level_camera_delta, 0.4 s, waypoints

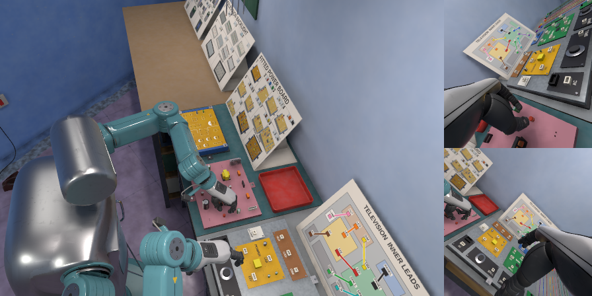R 4 796 296, 0 100 0, 96 0 28, 96, tips 15 -12 123, 21 106 124, 4 106 125. L 43 1004 568, 6 100 -1, -97 6 23, 9, tips 15 -30 124, 15 -64 125, 6 -44 75. Base. Camera 1916, 3 76 65, 100 -3 0

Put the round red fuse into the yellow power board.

R500500500 L500530500500500500501t500500500i500500500m500500500 B500500500
